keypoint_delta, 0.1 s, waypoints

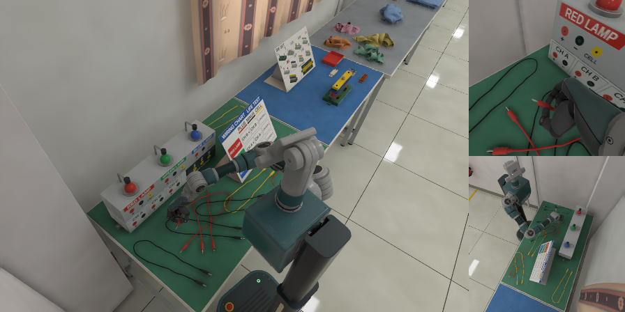R -181 1186 626, 14 88 -45, -96 24 17, 2, tips 18 34 106, 19 57 107, 7 45 62, -10 43 56, -22 42 51. Base. Camera 1249, 4 76 65, 100 -5 0

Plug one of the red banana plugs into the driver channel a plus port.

R500500499496501502505499500t500503498i501496498m500500500r500499500l501499501 B486495564
